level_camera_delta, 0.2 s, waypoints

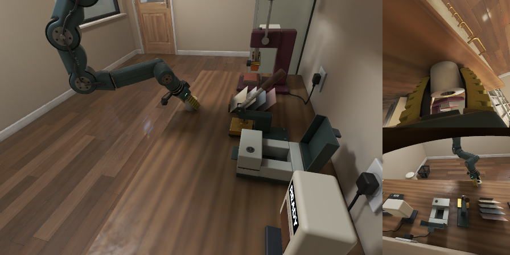R -25 495 860, 43 82 37, -66 0 75, 59. Base. Camera 514, -4 59 80, 100 6 0

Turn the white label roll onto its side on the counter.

R500499500500500500493 B500500500
